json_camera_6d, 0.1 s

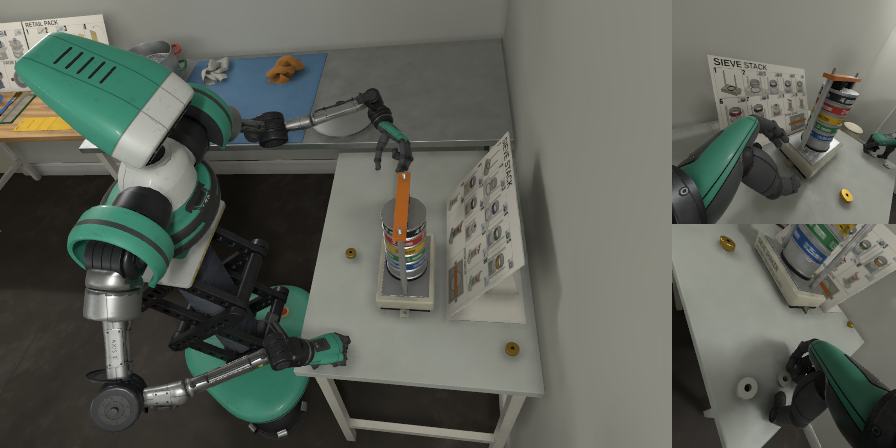R -11 342 1186, 16 63 76, 87 -45 19, 22, tips 16 21 107, 17 73 107, 6 43 74, -10 40 66, -22 39 60. L 153 -163 1333, -21 98 2, -83 -19 53, 52, tips 15 -13 124, 23 -80 126, 6 -80 125, -10 -40 66, -21 -39 59. Base. Camera 1113, -16 -63 -76
{"right": {"position": [-0.011, 0.342, 1.186], "rotation": [-0.464, -0.633, 0.620, 0.871, -0.452, 0.191], "gripper": 0.022, "thumb": [0.016, 0.021, 0.107], "index": [0.017, 0.073, 0.107], "middle": [0.006, 0.043, 0.074], "ring": [-0.010, 0.040, 0.066], "little": [-0.022, 0.039, 0.060]}, "left": {"position": [0.153, -0.163, 1.333], "rotation": [-0.523, -0.092, -0.848, -0.827, -0.187, 0.530], "gripper": 0.052, "thumb": [0.015, -0.013, 0.124], "index": [0.023, -0.080, 0.126], "middle": [0.006, -0.080, 0.125], "ring": [-0.010, -0.040, 0.066], "little": [-0.021, -0.039, 0.059]}, "base": [0.000, 0.000, 0.000]}

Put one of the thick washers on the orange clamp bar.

{"right": {"position": [-0.011, 0.342, 1.186], "rotation": [-0.464, -0.633, 0.620, 0.872, -0.451, 0.192], "gripper": 0.017, "thumb": [0.017, 0.026, 0.107], "index": [0.018, 0.068, 0.107], "middle": [0.006, 0.043, 0.074], "ring": [-0.010, 0.040, 0.065], "little": [-0.021, 0.039, 0.059]}, "left": {"position": [0.153, -0.163, 1.333], "rotation": [-0.522, -0.092, -0.848, -0.827, -0.187, 0.530], "gripper": 0.053, "thumb": [0.015, -0.012, 0.124], "index": [0.023, -0.080, 0.126], "middle": [0.006, -0.081, 0.125], "ring": [-0.010, -0.040, 0.065], "little": [-0.021, -0.039, 0.059]}, "base": [0.000, 0.000, 0.000]}
